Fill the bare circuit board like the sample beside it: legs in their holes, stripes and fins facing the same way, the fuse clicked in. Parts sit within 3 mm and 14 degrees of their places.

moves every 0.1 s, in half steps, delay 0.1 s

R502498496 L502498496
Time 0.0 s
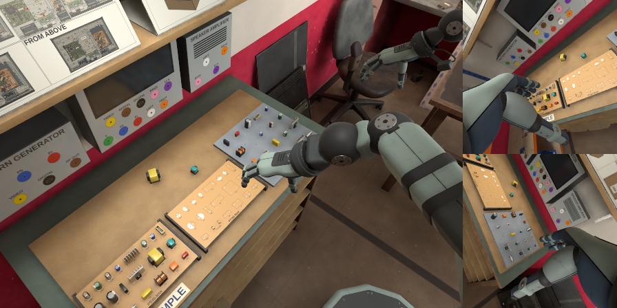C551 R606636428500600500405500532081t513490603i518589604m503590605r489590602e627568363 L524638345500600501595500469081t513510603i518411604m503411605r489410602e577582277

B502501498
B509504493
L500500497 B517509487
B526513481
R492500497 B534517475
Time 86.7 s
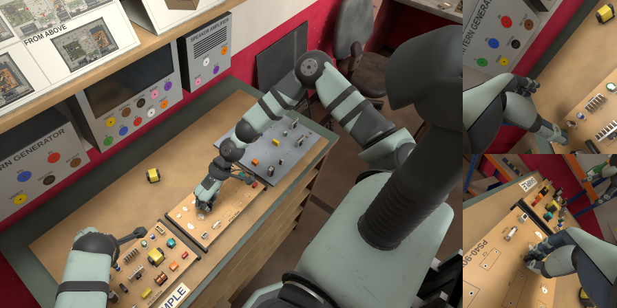C551 R488712373499600498423498436003t513530605i521545606m505547605r492536547e552614408 L427685326500600501576500434081t513510603i518411604m503411605r489410602e459607249

R498498499500490500500
R499498497500482500500
R500500496500484500500
R503500495502498501500
R504498495501510503500
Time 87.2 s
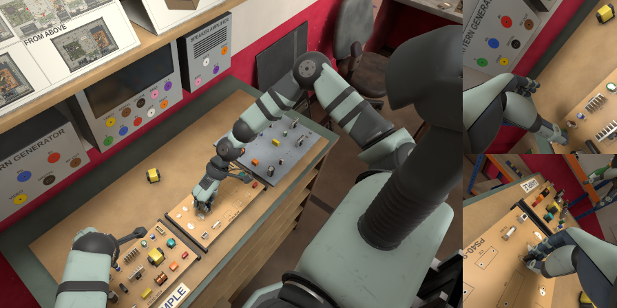C551 R487712372499600498428498431003t513530605i521545606m505547605r492536547e551614407 L427685326500600501576500435081t513510603i518411604m503411605r489410602e459607249

R508498497499516502500
R506500501500516500500
R504500502500504500500
R503500504500492500500
R503502504500490500500
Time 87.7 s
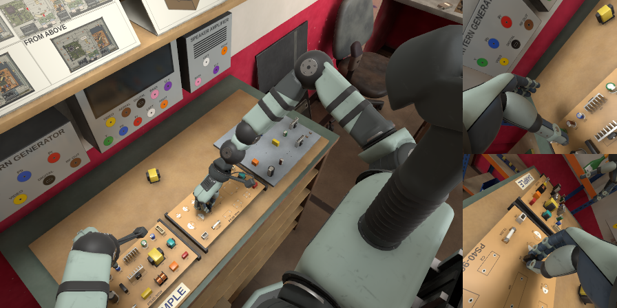C551 R488712372498600498422498437003t513530605i521545606m505547605r492536547e552614408 L427685326500600501576500434081t513510603i518411604m503411605r489410602e459607249

R502502501
R503504499
R502506501
R502506501
R502498501
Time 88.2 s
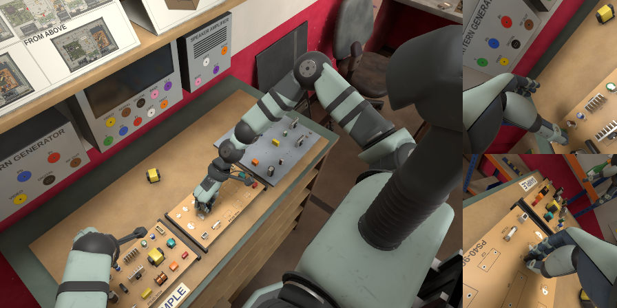C551 R487713372499600498425498434003t513530605i521545606m505547605r492536547e551614408 L427685326500600501576501435081t513510603i518411604m503411605r489410602e459607249

hold
hold
hold
hold
hold
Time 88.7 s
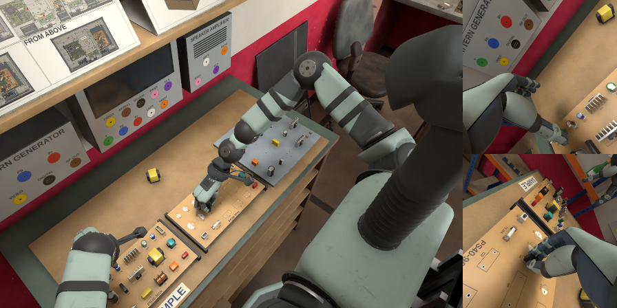C551 R487713372499600498425498434003t513530605i521545606m505547605r492536547e551614408 L427685326500600501576500434081t513510603i518411604m503411605r489410602e459607249

Rt501514495i497491497m500496498
hold
R503502499
R503506499
R502508501
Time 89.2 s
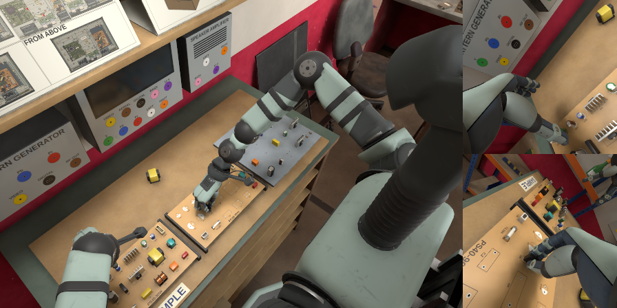C551 R487713372499600498425498434003t513531605i520546606m505547605r492536547e551614408 L427685326500600501576500434081t513510603i518411604m503411605r489410602e459607249

hold
R502498501
R502498501
hold
hold
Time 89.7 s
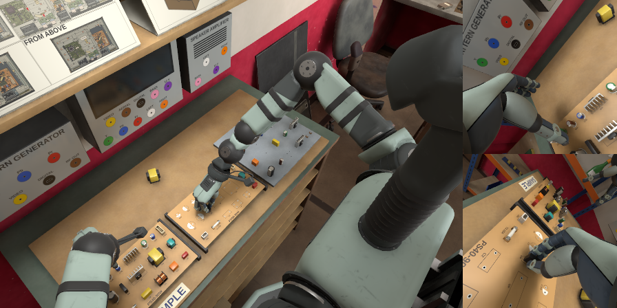C551 R487713372499600498425498434003t512531605i519546606m505547605r492536547e551614408 L427685326500600501576500435081t513510603i518411604m503411605r489410602e459607249

hold
hold
R504498502
R504494502
R502490501
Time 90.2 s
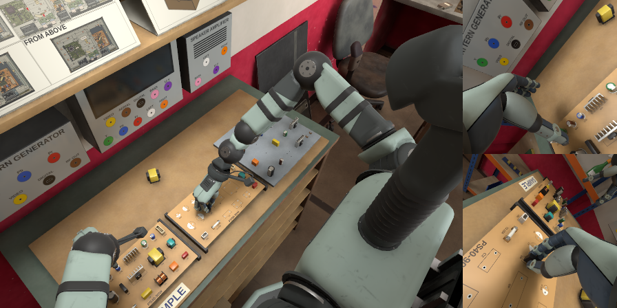C551 R488713372499600498425498434003t512531605i519546606m505547605r492536547e552613408 L427685326500600501576500434081t513510603i518411604m503411605r489410602e459607249

R503488499
hold
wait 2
R502498501
hold
R502498501
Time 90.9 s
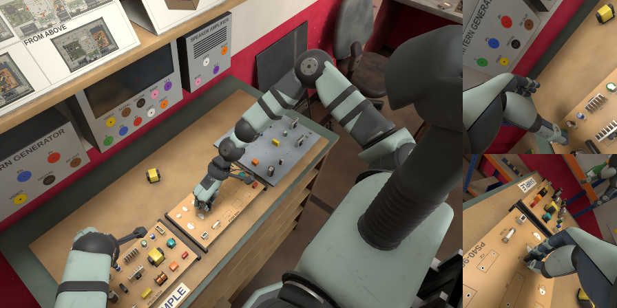C551 R487711372499600498425498434003t512531605i519546606m505548605r492536547e552612408 L427685326500600501576500435081t513510603i518411604m503411605r489410602e459607249

R502502501
R502504501
R503504499
R503504499
R503502499500492500500
R501500498499488502500
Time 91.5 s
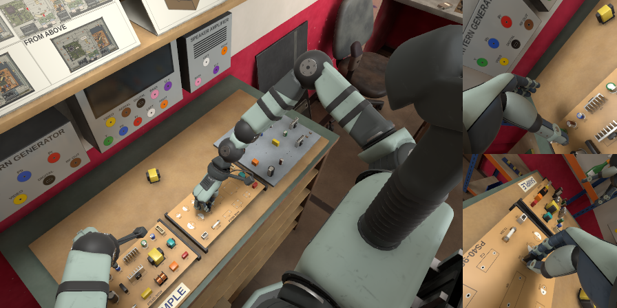C551 R487712372499600498425498434003t512531605i519546606m505548605r492536547e552613408 L427685326500600501576500434081t513510603i518411604m503411605r489410602e459607249

R503498499499498502500
R504498500500510500500
R505498503500516500500
R503500504500516500500
R501500503500504500500
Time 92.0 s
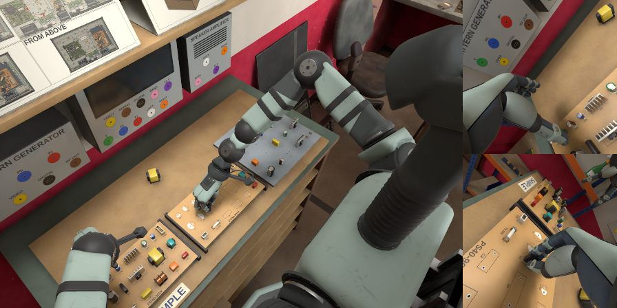C551 R487712372498600498423497436003t512531605i519546606m505548605r492536547e552613408 L427685326500600501576500434081t513510603i518411604m503411605r489410602e459607249

R500498500500490500500
R503498499500482500500
R504500500500484500500
R504500500500498500500
R502498501500510500500
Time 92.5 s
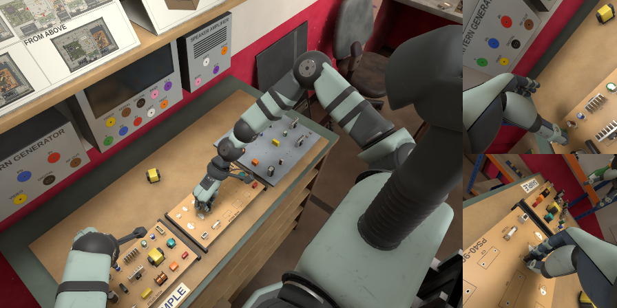C551 R487712373499600498428498431003t512531605i519546606m505548605r492536547e551613407 L427685326500600501576500435081t513510603i518411604m503411605r489410602e459607249

R502498501500516500500
R500500500500516500500
R501500498500504500500
R502500496500490500500
R502500496500482500500
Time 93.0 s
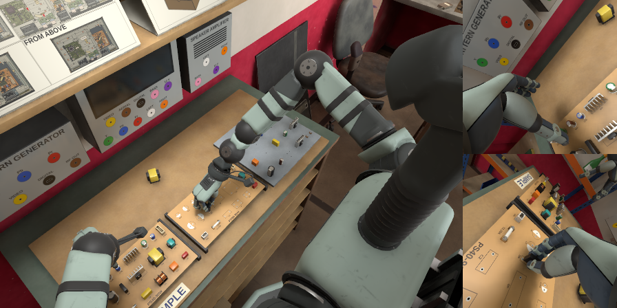C551 R487712373499600498422498438003t512531605i519546606m505548605r492536547e552613408 L427685326500600501576500434081t513510603i518411604m503411605r489410602e459607249

R504500497499484502500
R504498500499498502500
R506498501500510500500
R504498500500516500500
R504498502500516500500
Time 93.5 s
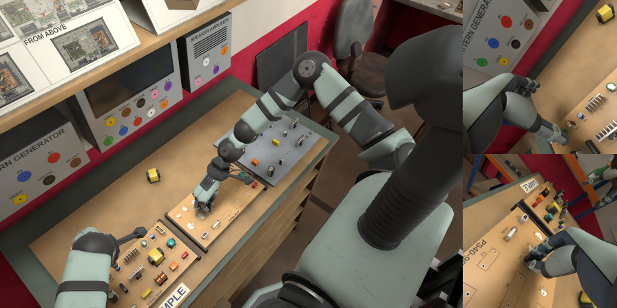C551 R487712372499600498425498433003t512531605i519546606m505548605r492536547e551613407 L427685326500600501576500435081t513510603i518411604m503411605r489410602e459607249

R502500501500504500500
R502500501500490500500
R502502501
hold
R502504501
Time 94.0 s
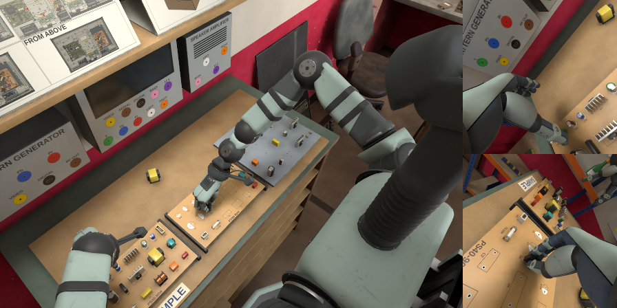C551 R487713372499600498424498435003t512531605i519546606m505548605r492536547e551613407 L427685326500600501576500435081t513510603i518411604m503411605r489410602e459607249

R502504501
hold
R502500501
hold
hold
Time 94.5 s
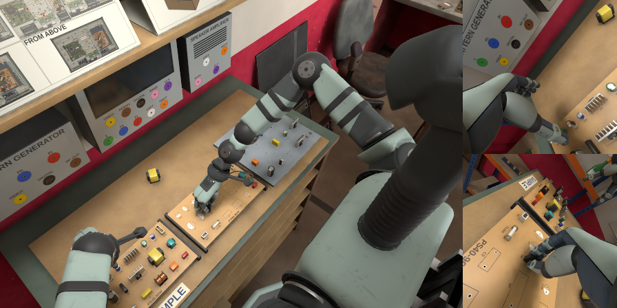C551 R487714372499600498424498435003t512531605i519546606m505548605r492536547e551614407 L427685326500600501576500434081t513510603i518411604m503411605r489410602e459607249

R503498499t501510497i499493498m500496499
Rt500503499i500498499m500499500
Rt500499500i499500500m500500499
Ri499501500m500500499
Rm500501500
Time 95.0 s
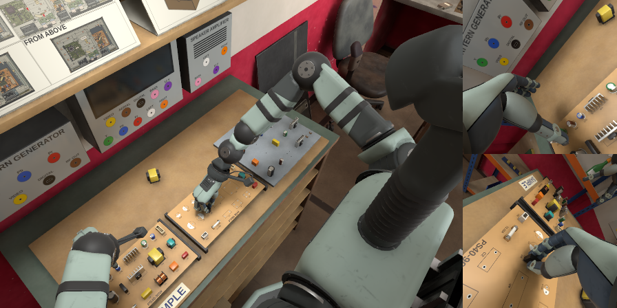C551 R487714372499600498424498435005t512529605i520546606m505549606r492536547e551614407 L427685326500600501576500434081t513510603i518411604m503411605r489410602e459607249

R502496501t500499500i500501500m500501500
R502494501t500497500i500503500m500503500
R502490501t501493500i500508499m500506500r500499502
R504482500t501492500i500512499m500509500r500498505
R505472503t501490500i500512499m500511500r500498506
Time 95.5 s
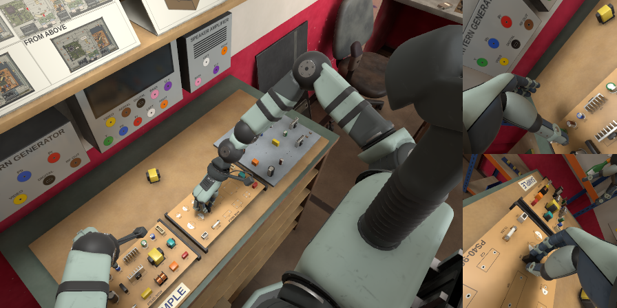C551 R487712372499600498424498435016t512524605i519552606m505553605r492535548e551612407 L427685326500600501576500434081t513510603i518411604m503411605r489410602e459607249

R518470518500498500500i501508500r500499505e525484512
R535472537500496500500i501504500m500504500r500500504
R555480565502494501500
R571488583501492498500
R579494594501492498500
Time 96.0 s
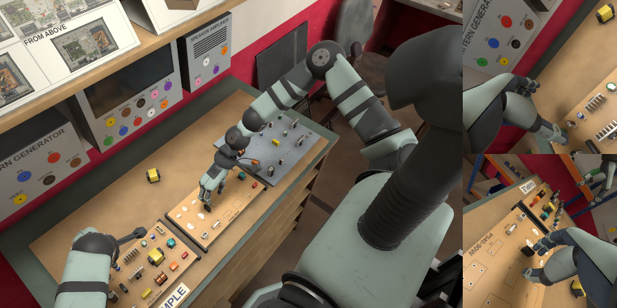C551 R494706380499600498426498433033t512516605i520562606m505563605r492534555e560608411 L427685326500600501576500434081t513510603i518411604m503411605r489410602e459607249

R581498595501492498500
R582500597501492498500
R580502596503492499500e562504519
R575510589503494499500
R567518577501494498500
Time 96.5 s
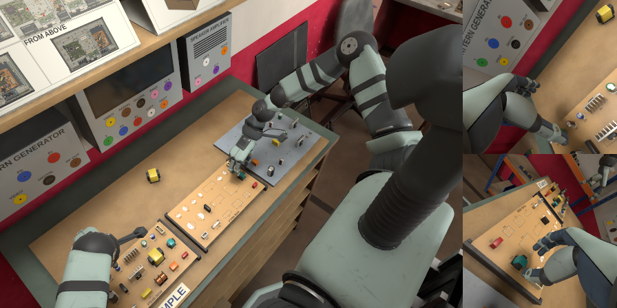C551 R516706406500600499431499427034t512516605i520562606m505563605r492534555e579606418 L427685326500600501576500434081t513510603i518411604m503411605r489410602e459607249

R545526553
R525530530501498498500
R510518511
R504504502
hold
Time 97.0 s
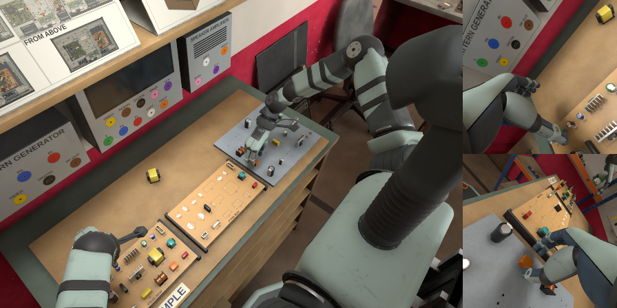C551 R527712419501600500434501425034t512516605i520562606m505563605r492534555e584610420 L427685327500600500576500435081t513510603i518411604m503411605r489410602e459607249

hold
hold
R501500498
R499500497
hold
hold
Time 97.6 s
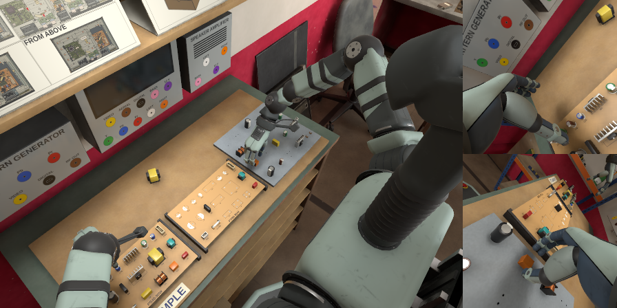C551 R526712419501600500434501425034t512516605i520562606m505563605r492534555e583610420 L427685327500600501576500435081t513510603i518411604m503411605r489410602e459607249

hold
R503506499t500506500i500496500m500496500
R503514499t500509500i500492500m500493500
R502516501t500512500i500489500m500490500
R502514501t500506500i500494500m500495500
R501510498t500505500i500494500m500495500
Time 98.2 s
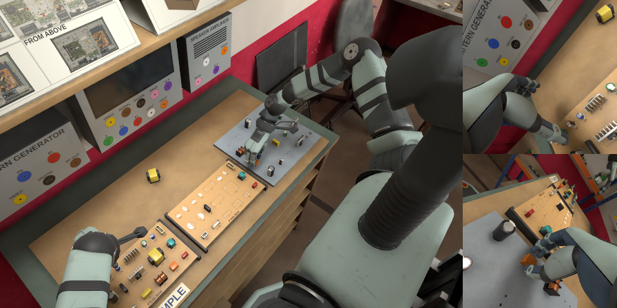C551 R526714419501600500434501425019t513524605i520555606m505556605r492534555e583612420 L427685327500600501576500434081t513510603i518411604m503411605r489410602e459607249

R501506498t500503499i500498499m500499499
R503504499t501508497i499496498m500497498r500500499
R503502499t501513496i499494498m500495498r500500497
Rt502513495
R503496499t501512496
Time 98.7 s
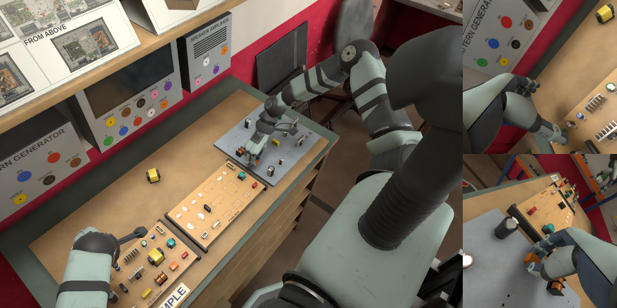C551 R526716419501600500434501425012t512528604i520552605m506553605r492534554e582613421 L427685326500600501576500434081t513510603i518411604m503411605r489410602e459607249

R503484499i499493498m499495498r500500498
R502470496499502502500r500500498
R498458486499514502500r500500498
R496454476500532500500
R491462463500550500500r500500498
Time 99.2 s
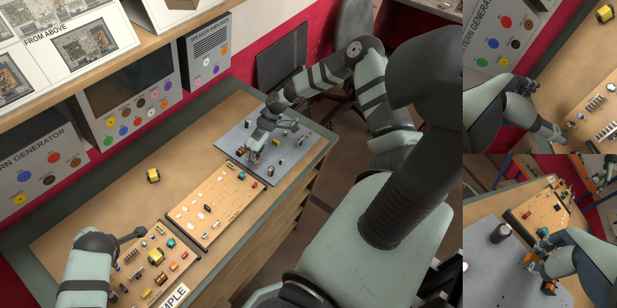C551 R526711418501600499430500428012t512528604i521552606m505553605r492534550e585609420 L427685327500600500576500434081t513510603i518411604m503411605r489410602e459607249

R489478453499564502500e547488498
R489490450499570502500e535498501
R487496449499570502500r500501499e513498500
R487498449502568501500e487494498
R487498449502570501500
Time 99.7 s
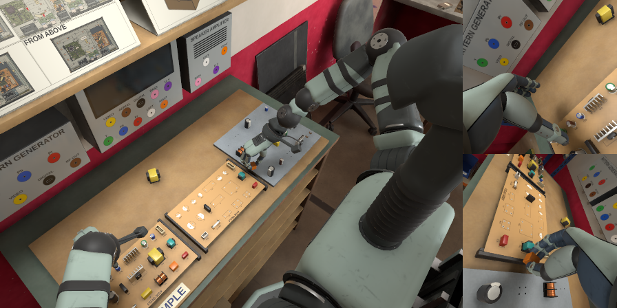C551 R523705406500600499403499477012t512528604i521552606m505553605r492534548e595605419 L427685327500600500576500435081t513510603i518411604m503411605r489410602e459607249

R489500453500566500500
R490502455500564500500r500501499
R492502461499558502500
R493504463501550503500
R496508467502544501500
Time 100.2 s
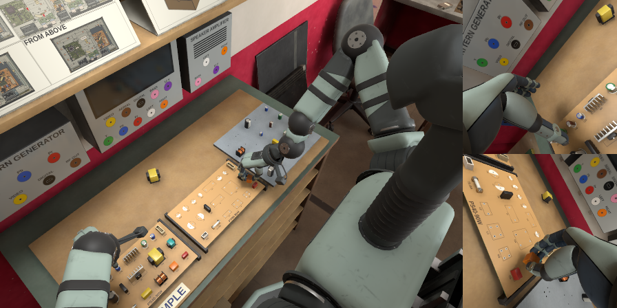C551 R520705394499600501407499536012t512528604i521551606m505553605r492536547e575599413 L427685327500600500576500435081t513510603i518411604m503411605r489410602e459607249

R493512472500540500500
R496520476499538502500
R498522481501528503500
R499512493501514503500
hold
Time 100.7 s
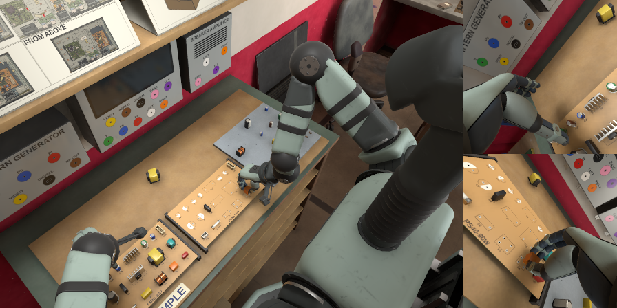C551 R518709387498600502423497564012t512528604i521551606m505553605r492536547e543598391 L427685326500600501576500435081t513510603i518411604m503411605r489410602e459607249

hold
hold
hold
hold
R503500499500508500500
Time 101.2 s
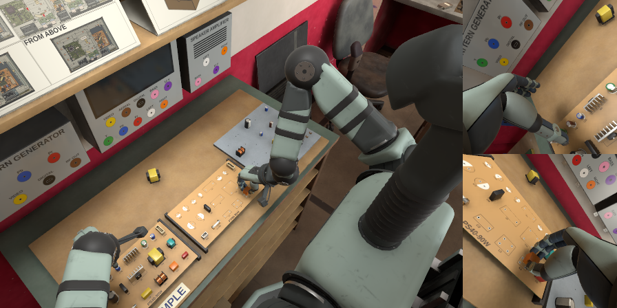C551 R518710387497600502425497566012t512528604i521551606m505553605r492536547e542599390 L427685326500600501576500434081t513510603i518411604m503411605r489410602e459607249

R504502497500514500500
R504504497500512500500
R503506499
R503506499
R502506501
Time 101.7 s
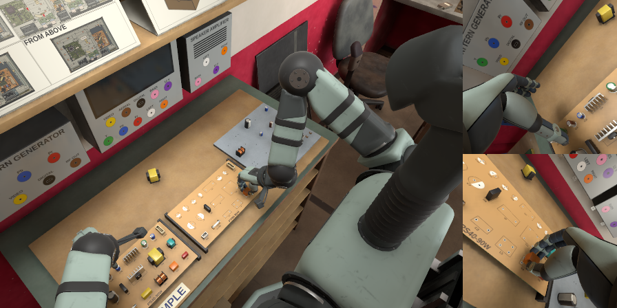C551 R518711386498600502430497571012t512528604i521551606m505553605r492536547e539600386 L427685326500600501576500435081t513510603i518411604m503411605r489410602e459607249

Rt502511497i498492497
hold
hold
R504500497
hold
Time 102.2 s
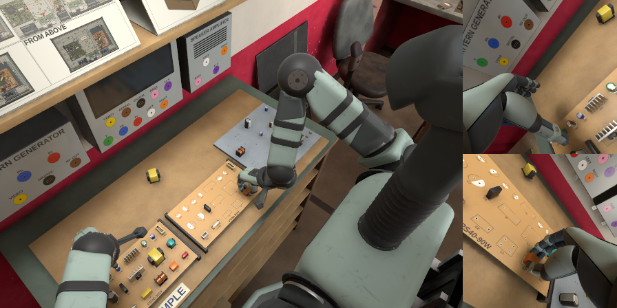C551 R517712386498600502430497571012t512527604i520551605m505552605r492536547e538601386 L427685326500600501576500434081t513510603i518411604m503411605r489410602e459607249

R504500500
R504502502
hold
R501504498
R501504498
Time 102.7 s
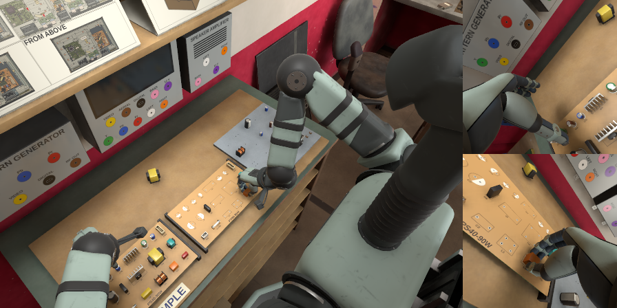C551 R518712386498600502430497571012t512527604i520551605m505552605r492536547e538601386 L427685326500600501576500435081t513510603i518411604m503411605r489410602e459607249

R503504499
hold
hold
R503498499t502510497i499495498m500497499
Rt501504499i500498499m500499499
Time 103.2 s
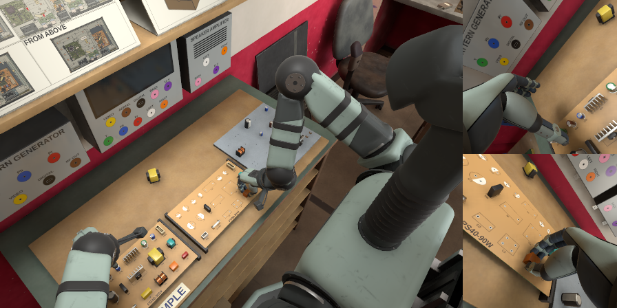C551 R518713386498600502430497571012t512527604i520551605m505552605r492536547e537602385 L427685326500600501576500434081t513510603i518411604m503411605r489410602e459607249

Rt500499500i500501500m500501500
hold
Rt500499500m500501500
Rt500499500i500501500m500501500
Rt500497500i500503500m500503500
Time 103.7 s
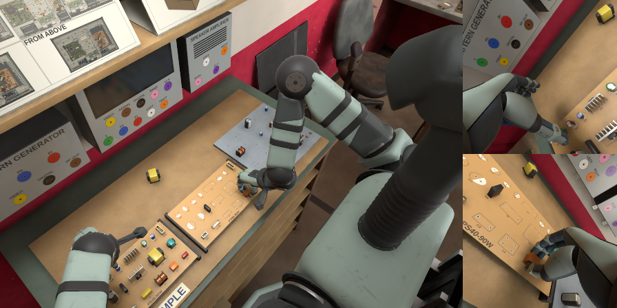C551 R518713386498600502430497571015t512525605i520552605m505554605r492536547e538602385 L427685326500600501576500434081t513510603i518411604m503411605r489410602e459607249

R502498501t500493500i500507500m500506500r500499502
R502494501t500491500i500509500m500509500r500499504
R503490499t501491500i500509500m500509501r500498505
R504482500i500506500r500499505
R505474503m500502500r500499504
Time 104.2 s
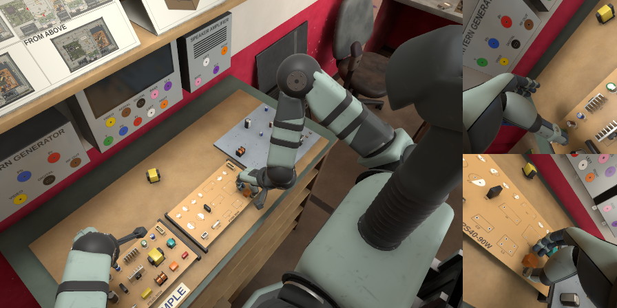C551 R517712386498600502430497571033t512517605i520562605m505563605r492534551e538601385 L427685326500600501576500435081t513510603i518411604m503411605r489410602e459607249

R517470515500498500500r500500503
R534474530498496499500e560476556
R553482552498494499500e595486593
R567492568498494499500e636502619
R571498570498494499500
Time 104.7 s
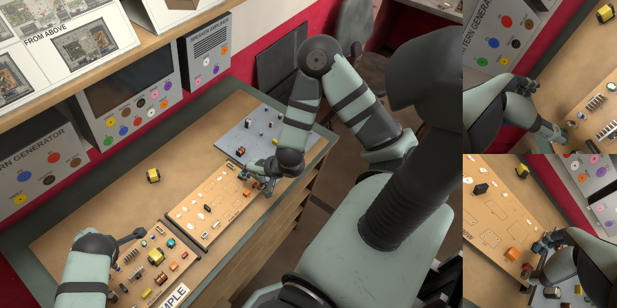C551 R524705393498600502428498569038t513514605i520565605m505565605r492534555e552594396 L427685326500600501576500434081t513510603i518411604m503411605r489410602e459607249

R565502563499492497500
R549506546
R531508528500496500500
R514504513
hold
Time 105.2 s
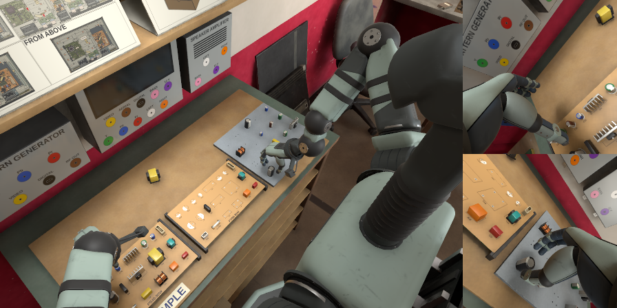C551 R539707407500600500425500566038t513514605i520565605m505565605r492534555e589601417 L427685327500600501576501434081t513510603i518411604m503411605r489410602e459607249

hold
hold
R502512501t500502500i500498500m500499500
R502524501t500506500i500495500m500495500
R502526501t500509500i500492500m500492500
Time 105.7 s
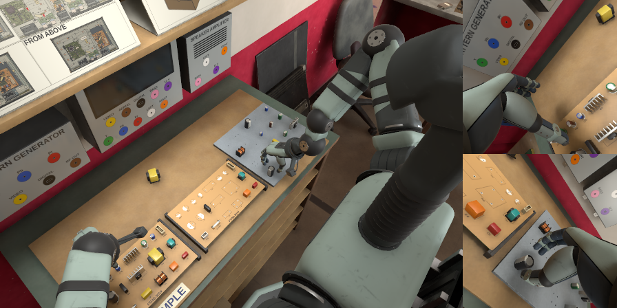C551 R539708408500600500425500566038t513514605i520564605m505565605r492534555e591603418 L427685326500600501576500434081t513510603i518411604m503411605r489410602e459607249

R502524501t500511500i500490500m500490500
R502518501t500503499i500498500m500499500
R503510499t500509498i499495499m500496499r500500499
R501504498t500499500i500497500m500498500r500500501
Rt500502500i500498500m500498500r500500501
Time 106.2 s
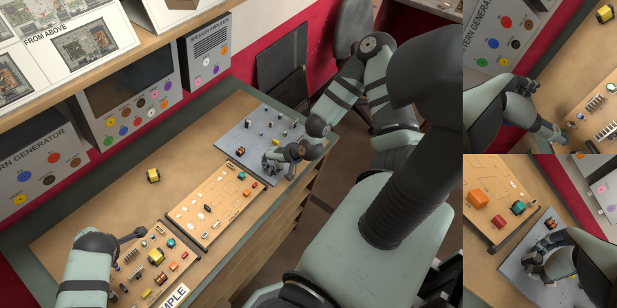C551 R539713408500600500425500566019t513524604i520556605m505556605r492534555e590608420 L427685327500600500576500434081t513510603i518411604m503411605r489410602e459607249

Rt501509498i500495499m500497499r500500499
R503498499t502517494i499493497m500494497r500500497
R503484499t502518494i499492497m500493497
R501468498t502518494i498490497m500491497r500500498
R492456489501500498500t501517494r500500498
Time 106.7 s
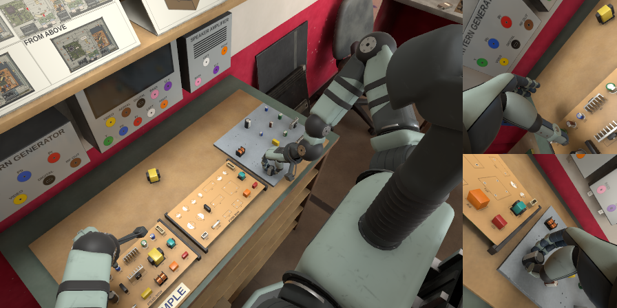C551 R539712408500600500425500566015t513527604i520554605m505554604r492534553e590607420 L427685327500600500576500435081t513510603i518411604m503411605r489410602e459607249

R479452479t501514496i499491498m500493498r500500498
R453460460t501511497i499493498m500494498r500500498
R429468441r500500498
R415482428r500500498e354468407
R410492423i499494498m500495498r500501498e372488403
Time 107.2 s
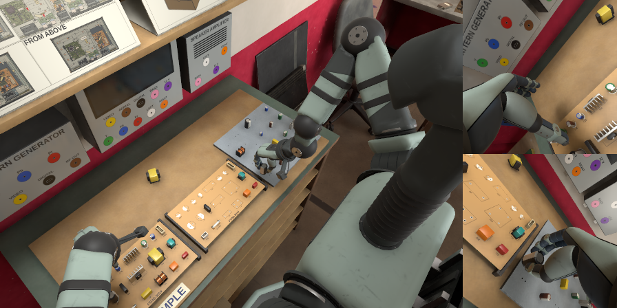C551 R529702400500600501425500566015t513526604i520553605m505554605r492534550e570592407 L427685327500600500576500435081t513510603i518411604m503411605r489410602e459607249

R410498423501502503500e393500404
R410498423e412508411
R409498425r500501499
R409498427
R409502425501498503500r500501499e452530443
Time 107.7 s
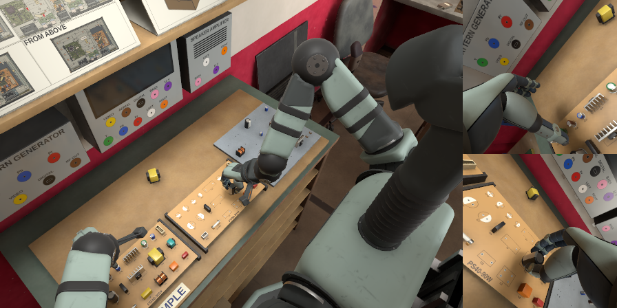C551 R503701380500600501425499566015t513526604i520553605m506554605r492535548e542592382 L427685326500600501576500434081t513510603i518411604m503411605r489410602e459607249

R409504425e454546462
R419510434t502512496e457562484
R431518445499500502500e460572496
R456526463e469568500
R478528481m499495498e480556506
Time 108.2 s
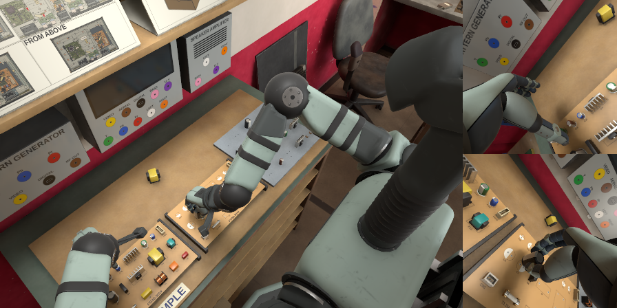C551 R478704360499600501425498566015t513526604i520554605m506554605r492536547e529608373 L427685326500600501576500435081t513510603i518411604m503411605r489410602e459607249

R493518492e489534504
R501506498
hold
hold
hold
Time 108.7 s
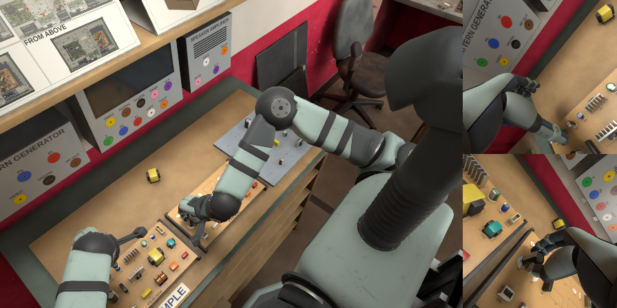C551 R476708359498600502425498566015t513526604i520554605m505554605r492536547e527612373 L427685326500600501576500435081t513510603i518411604m503411605r489410602e459607249

hold
R504498502
hold
R504498502
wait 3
R503500499
R501502498500496500500e498512508
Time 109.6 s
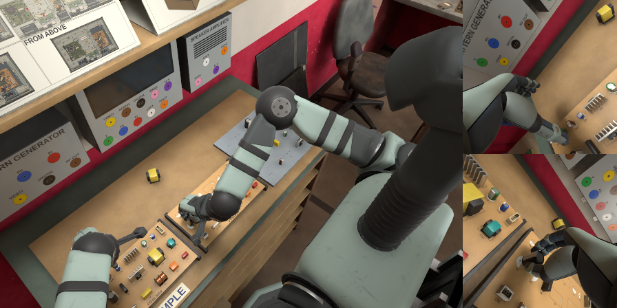C551 R477707359498600502425498566015t513526604i520554605m505554605r492536547e528612374 L427685326500600501576500434081t513510603i518411604m503411605r489410602e459607249

R500504500e499518515
R502506501e498520513
R502506501e498516508
R503504499
R503502499
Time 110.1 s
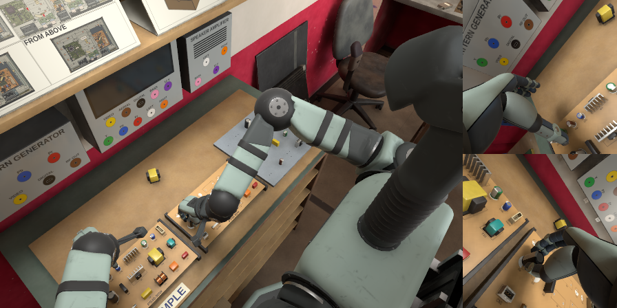C551 R476709359499600501424498565015t513526604i520554605m505554605r492536547e527616376 L427685326500600501576500434081t513510603i518411604m503411605r489410602e459607249

R502500501
R502500501
R503500499
R505500498
Rt500512496i499493498
R504500502
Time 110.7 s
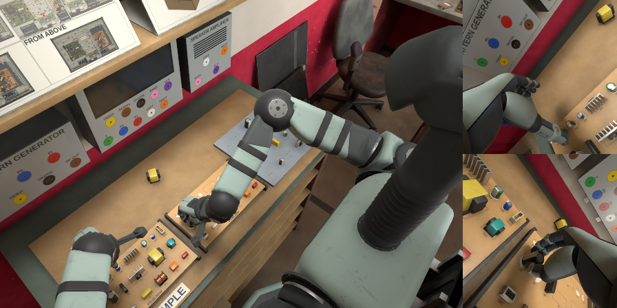C551 R476710359499600502424498565015t513526604i520554605m505554605r492536547e527616376 L427685326500600501576500435081t513510603i518411604m503411605r489410602e459607249

hold
R502502501
R503506499
R503506499t502513496i498493498m500494498
R503498499t502515495i498492498m500492497
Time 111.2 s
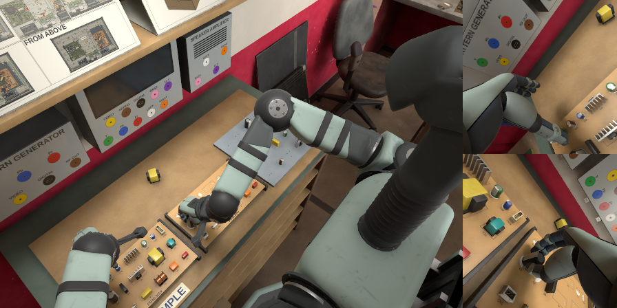C551 R476710359498600502424498565015t512526604i520553605m505554605r492536547e527616376 L427685326500600501576500434081t513510603i518411604m503411605r489410602e459607249

hold
Ri499491497
hold
hold
hold
